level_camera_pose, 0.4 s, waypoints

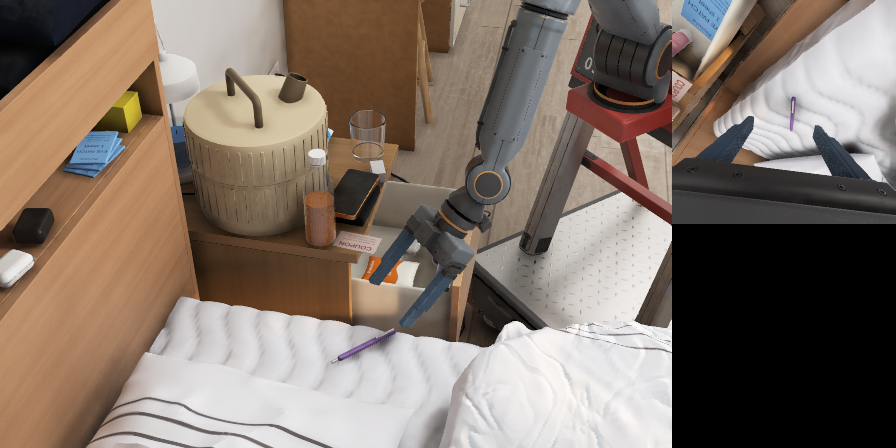R 68 1065 1146, -59 78 -22, 43 7 -90, 104. Camera 1638, -2 62 79, 100 3 0
R517766536441578478543507410104

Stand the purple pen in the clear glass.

R516767532441577475540500408104
